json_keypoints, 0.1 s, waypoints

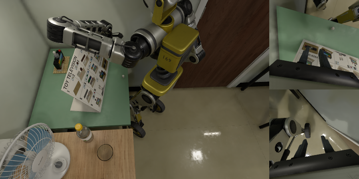R 85 -271 575, 0 0 -100, 18 -98 0, 48. L 321 109 915, 0 0 -100, -69 73 0, 32. Base. Camera -241 583 1677, 29 -42 -86, -78 -63 4
{"right": {"points": [85.1, -271.5, 695.5, 78.7, -238.2, 575.5, 90.9, -304.7, 575.4]}, "left": {"points": [320.6, 108.5, 1034.9, 302.9, 127.8, 914.9, 338.9, 89.7, 914.9]}, "base": [0.0, 0.0, 0.000]}

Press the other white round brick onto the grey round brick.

{"right": {"points": [84.3, -271.6, 695.4, 78.6, -238.3, 575.4, 90.8, -304.7, 575.4]}, "left": {"points": [292.6, 106.3, 1010.9, 275.0, 124.9, 890.8, 311.0, 86.8, 891.1]}}
